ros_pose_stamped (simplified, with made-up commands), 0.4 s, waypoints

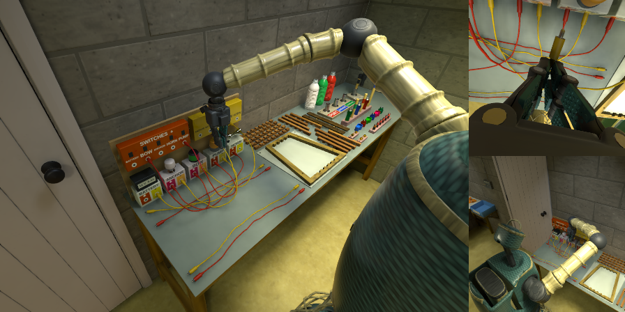R 748 46 214, -9 -1 -100, -3 -100 1, 5. Camera 99 458 762, 63 -46 -63, -59 -81 1
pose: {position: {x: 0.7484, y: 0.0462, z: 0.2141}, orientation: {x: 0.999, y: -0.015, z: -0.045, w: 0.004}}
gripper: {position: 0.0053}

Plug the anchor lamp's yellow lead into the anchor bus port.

pose: {position: {x: 0.7825, y: 0.0694, z: 0.2132}, orientation: {x: 0.998, y: 0.052, z: -0.041, w: 0.004}}
gripper: {position: 0.0001}
